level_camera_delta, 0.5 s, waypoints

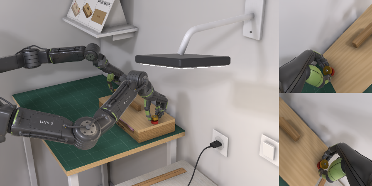R 40 714 1383, -1 100 0, 72 1 70, 30, tips 16 24 124, 23 68 125, 6 70 125, -9 40 60, -22 40 54. L -130 715 1672, -2 100 0, -95 -1 -32, 21, tips 15 -29 124, 24 -67 125, 6 -64 125, -10 -40 62, -21 -39 56. Base. Camera 805, -1 40 92, 100 3 0

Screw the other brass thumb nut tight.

R503497500502413499494t498502501i501498501m500496500r499500506l500499505 L501500499499587500485t502477491i498512496m500511495r500500496l500499497 B500500500
